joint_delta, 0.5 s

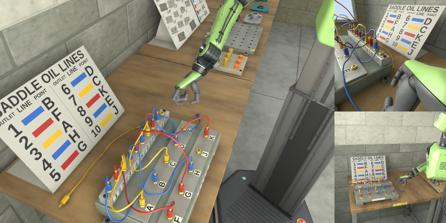R joints -46 54 111 -22 96, 313 -354 58, 23 39 -89, 85 -53 -2, 14, tips 17 26 106, 17 68 107, 6 43 74, -10 40 66. Torso joints 869. Base. Camera 906 168 706, -52 -55 -65, -74 67 3

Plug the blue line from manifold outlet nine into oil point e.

R484430527405355501t500499500i500500500m500500500r500500500 B500500500
